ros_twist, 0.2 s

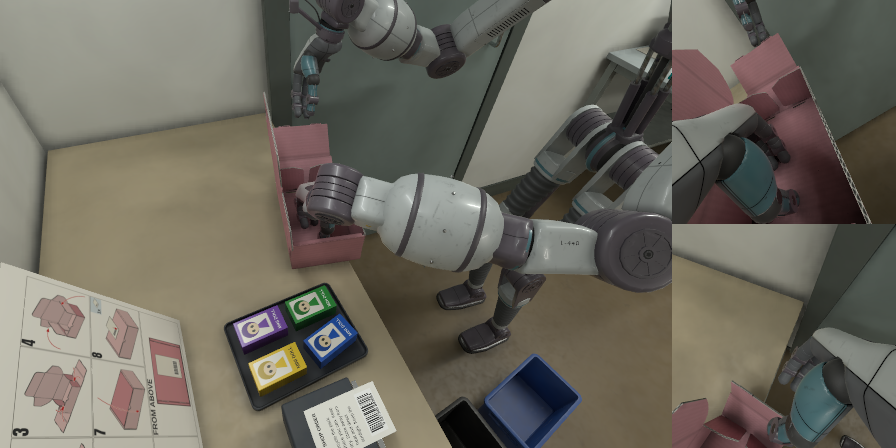R 693 -245 957, 21 60 -78, 12 -80 -58, 50, tips 21 23 153, 30 93 155, 6 93 155. L 735 30 823, 1 0 -100, -14 99 -1, 39, tips 21 -28 153, 30 -87 154, 6 -88 155. Base. Camera 892 565 1474, -24 -62 -75, -96 28 7

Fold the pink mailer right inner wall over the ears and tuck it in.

right_twist: {linear: {x: 0.021, y: -0.103, z: -0.012}, angular: {x: 0.03, y: 0.00, z: -0.01}}
right_gripper: {position: 0.050}
right_thumb: {thumb_x: 0.000, thumb_y: 0.000, thumb_z: 0.000}
right_index: {index_x: 0.000, index_y: 0.000, index_z: 0.000}
right_middle: {middle_x: 0.000, middle_y: 0.000, middle_z: 0.000}
left_twist: {linear: {x: 0.000, y: 0.000, z: 0.000}, angular: {x: 0.00, y: 0.00, z: 0.00}}
left_gripper: {position: 0.039}
left_thumb: {thumb_x: 0.000, thumb_y: 0.000, thumb_z: 0.000}
left_index: {index_x: 0.000, index_y: 0.000, index_z: 0.000}
left_middle: {middle_x: 0.000, middle_y: 0.000, middle_z: 0.000}
cmd_vel: {linear: {x: 0.000, y: 0.000}, angular: {z: 0.00}}
